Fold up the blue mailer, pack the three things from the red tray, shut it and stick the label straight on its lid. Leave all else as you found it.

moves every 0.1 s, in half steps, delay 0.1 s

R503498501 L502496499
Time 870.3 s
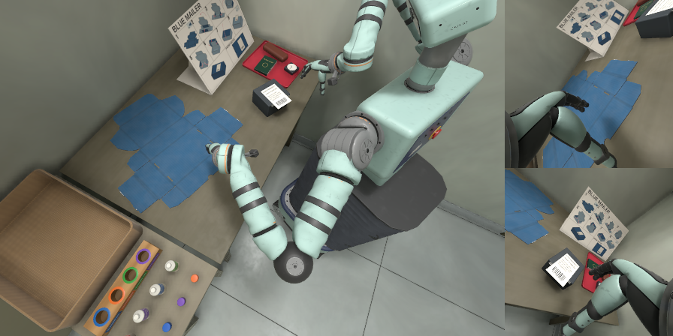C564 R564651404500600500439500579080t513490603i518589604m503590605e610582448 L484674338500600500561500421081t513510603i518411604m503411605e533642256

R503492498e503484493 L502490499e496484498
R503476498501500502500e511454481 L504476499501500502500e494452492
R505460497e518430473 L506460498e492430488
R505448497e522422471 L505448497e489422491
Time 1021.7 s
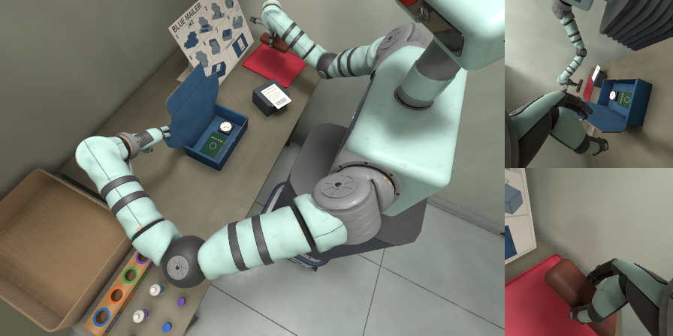C564 R535674487498600503547499588044t513508604i518565605m504566605e586655425 L442646337487591539426517435048t513491605i518431606m503430605e479615255

R470494412501464502500
R468494413501462502500
R467492411501462502500
R469492410501462502500e511516476
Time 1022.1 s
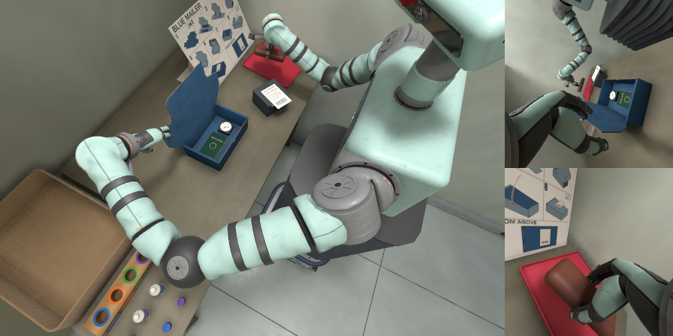C564 R528673468496600504521497598044t512509604i518565605m504566606e589661417 L442646337487591539426517435048t513491605i518431606m503430605e479615255

R469492410503462501500e511512483
R468492413501462502500e506510484
R467492411501462502500e501508483
R466492410501462502500e497506485
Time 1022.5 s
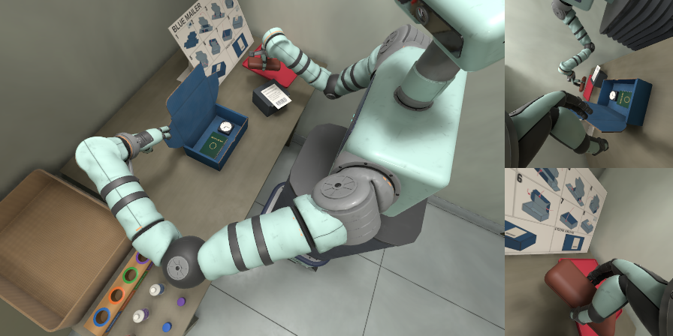C564 R520671446494600505489494599044t512509604i518565605m504566606e592664413 L442646337487591539426517435048t513491605i518431606m503430605e479615255

R463494409501462502500e493502490
R461494408501462502500e487500492
R457494406499462503500e481498493
R453496404499462503500e475496495
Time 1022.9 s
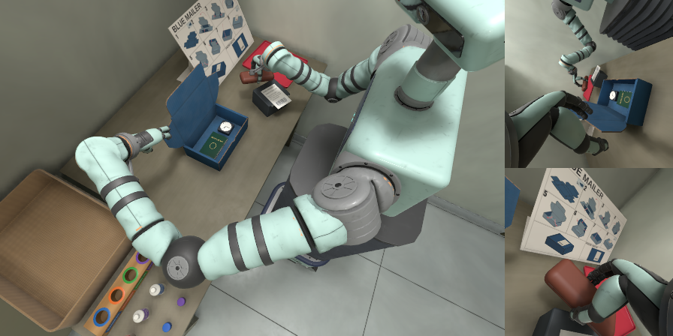C564 R513670428491599505465492593044t512509604i518565605m504566606e590665411 L442646337487591539426517435048t513491605i518431606m503430605e479615255

R450498406501462502500e469492497
R448498407501464502500e462490497
R445500407499466503500e457486497
R443500408499466503500e452484496
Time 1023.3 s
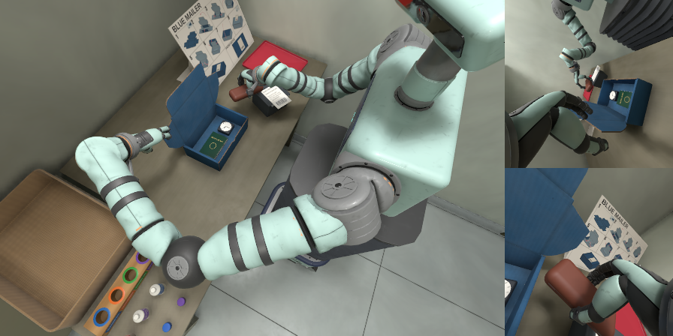C564 R501670408489599504441490580044t512508604i518565605m504566606e582663409 L442646337487591539426517435048t513491605i518431606m503430605e479615255

R442500409498466501500e448480494
R441502412498468501500e445476493
R440502413499468503500e442472493
R441504415499468503500e443470490
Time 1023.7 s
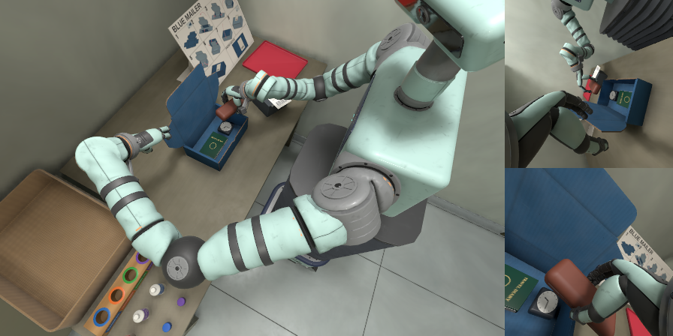C564 R488670388488599502423489563044t512508604i518565605m504566606e570658407 L442646337487591539426517435048t513491605i518431606m503430605e479615255

R444512420500470500500e446470488
R455524432501474497500t502522497m500491498e454472485
R472546458499484491500e471484488
R489566483498494487500e484492491
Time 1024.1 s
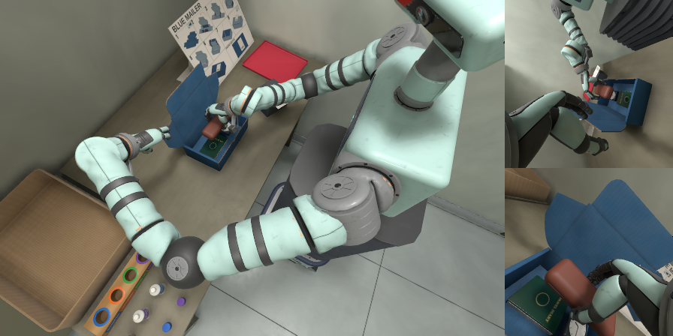C564 R477675372490599500412491547044t512508604i518565605m504566606e561653404 L441646337487591539426517435048t513491605i518431606m503430605e479615255

R498568497500498486500
R500558500499500488500
R503542501500500493500
R503526501
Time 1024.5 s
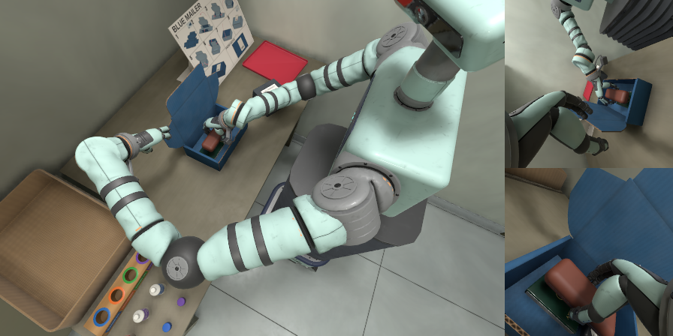C564 R476690371500600500411500546044t513508605i518565605m504566606e560653402 L442646337487591539426517435048t513491605i518431606m503430605e479615255

R503512501
hold
hold
hold
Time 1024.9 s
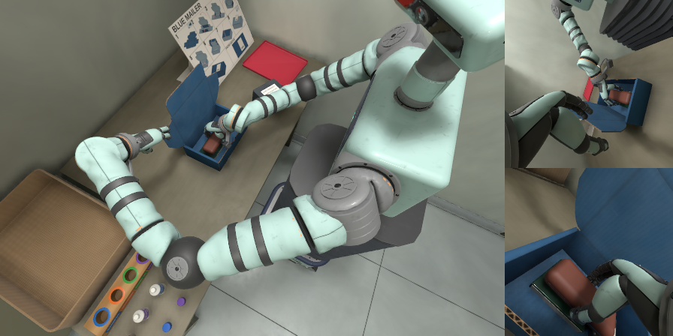C564 R476693371500600500411500546044t513508605i518565605m504566606e560653402 L442646337487591539426517435048t513491605i518431606m503430605e479615255

hold
hold
R501496502
R502496503
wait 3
